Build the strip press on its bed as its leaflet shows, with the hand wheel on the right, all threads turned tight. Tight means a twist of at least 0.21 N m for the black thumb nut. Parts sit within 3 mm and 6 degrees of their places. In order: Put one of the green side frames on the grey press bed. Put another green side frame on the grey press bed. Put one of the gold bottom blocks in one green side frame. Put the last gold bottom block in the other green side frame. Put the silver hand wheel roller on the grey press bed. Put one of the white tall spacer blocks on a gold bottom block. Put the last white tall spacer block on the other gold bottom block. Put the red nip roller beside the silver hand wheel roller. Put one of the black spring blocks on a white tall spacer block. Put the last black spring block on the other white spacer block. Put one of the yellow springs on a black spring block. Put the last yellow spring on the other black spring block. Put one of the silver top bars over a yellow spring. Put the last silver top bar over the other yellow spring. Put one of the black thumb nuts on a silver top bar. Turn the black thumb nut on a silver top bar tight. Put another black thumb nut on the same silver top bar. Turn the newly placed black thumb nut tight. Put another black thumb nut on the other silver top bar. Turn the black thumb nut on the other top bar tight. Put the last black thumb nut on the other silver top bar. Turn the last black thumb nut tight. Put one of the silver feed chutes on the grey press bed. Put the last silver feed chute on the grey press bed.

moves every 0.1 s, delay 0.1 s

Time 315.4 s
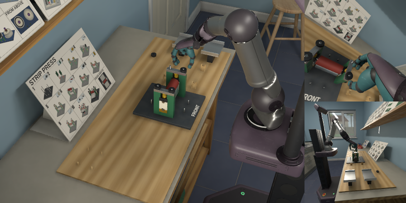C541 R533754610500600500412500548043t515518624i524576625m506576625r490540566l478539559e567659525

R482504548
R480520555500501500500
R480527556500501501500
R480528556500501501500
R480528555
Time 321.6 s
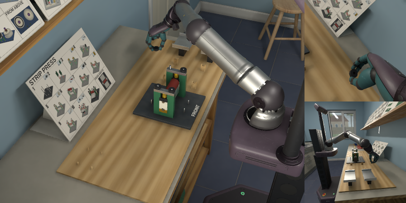C541 R506779673500600500400500499020t515530624i524566626m506564625r490543556l478542551e545706592

R509483465499466500500t501509497i499495498
R509484465499466500500t501507498m500496499
R509484465499467500500i499496499m500497499
R508484465499467500500t501509498m500496499
R508484465499467500500t501511497i499495499m499495498
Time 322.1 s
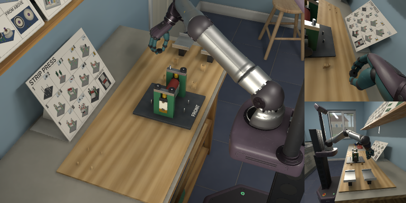C541 R510771657499600500415499447020t515530624i524566625m507564625r490543556l478542551e546701590

R508484465499466500500
R509483466499466500500i499494498
R509483466499466500500m500495498
R508484465499467499500e500485488
R508484465500467499500e504479488
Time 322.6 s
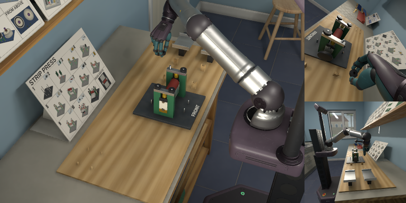C541 R513764642499600499451499413020t515530624i523566625m506563625r490543556l478542551e544697585

R508483465500467499500t501512497i500493499m500494498e508475487
R509483465500466500500e505477485
R509483465499466500500e501481481
R509484465499466499500t501511497i499494498m500495498e497483477
R508484465499467499500t501510498m500496499e495484473
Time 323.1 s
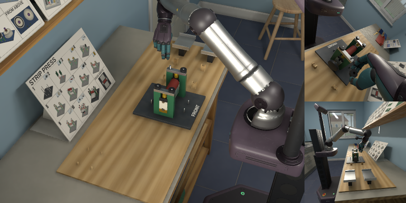C541 R517757628500600499498499400020t515530624i524565626m506563625r490543556l478542551e546687577

R508485466500467499500t501508498i499495499
R508487468500469499500i499496499m500497499
R507494473500474499500t501508498
R505506482499482499500t501507499e493498482
R503511490499490499500t501506499i499496499m500497499r500499501l501500501
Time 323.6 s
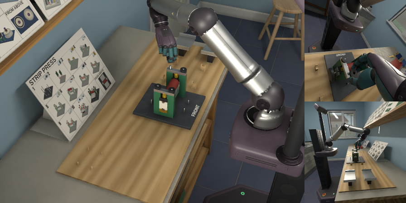C541 R519753616501600499537499407020t515530624i524566625m506563625r490543556l478542551e545681567

R502510496t501504499i499498499m500498499r500499502
Rr500499503l501499502
Rt500504499m500499500l500499502
Rt500506499i500497500r500499502l500499502
Rt500508498i500496499m500497499
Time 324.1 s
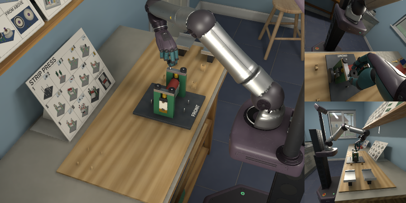C541 R520756614502600498542498409021t515529624i524566625m506564625r490542559l478541553e543681565

Rr499500499l500500499
hold
R501500501t501506499
hold
hold
